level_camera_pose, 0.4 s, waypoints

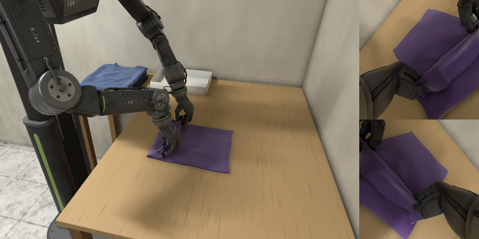R -46 578 719, -35 93 6, 92 36 -16, 0, tips 15 37 102, 19 51 105, 3 49 105, -11 45 103, -23 46 92. L 2 578 893, -35 93 11, -89 -37 29, 2, tips 14 -36 102, 18 -51 105, 4 -50 104, -11 -45 102, -23 -48 92. Base. Camera 612, 0 54 84, 100 0 0
R488644430465593506592536484000t500500500i500500500m500500500r500500500l500500500 L500644473465593511411463529002t500500500i500500500m500500500r500500500l500500500 B500500500

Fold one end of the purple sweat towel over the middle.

R489645430464593506592537484000t500515493i499489496m500496498 L501646473465593511412463528000t501486493i499512496m500505498l500501500 B500500499
